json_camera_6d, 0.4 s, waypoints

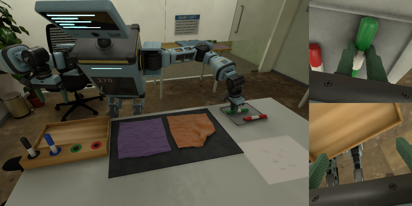R -483 -16 749, 1 84 55, -100 -4 7, 110. L 490 48 958, 25 78 57, -18 -54 82, 19. Base. Camera 1351, -2 -83 -55
{"right": {"position": [-0.483, -0.016, 0.749], "rotation": [-0.084, 0.547, -0.833, -0.996, -0.042, 0.073], "gripper": 0.110}, "left": {"position": [0.490, 0.048, 0.958], "rotation": [-0.951, 0.310, -0.001, -0.176, -0.538, 0.824], "gripper": 0.019}, "base": [0.000, 0.000, 0.000]}

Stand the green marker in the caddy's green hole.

{"right": {"position": [-0.483, -0.016, 0.749], "rotation": [-0.075, 0.549, -0.832, -0.997, -0.027, 0.072], "gripper": 0.110}, "left": {"position": [0.449, 0.004, 0.917], "rotation": [-0.970, 0.237, -0.050, -0.176, -0.549, 0.817], "gripper": 0.015}, "base": [0.000, 0.001, 0.000]}
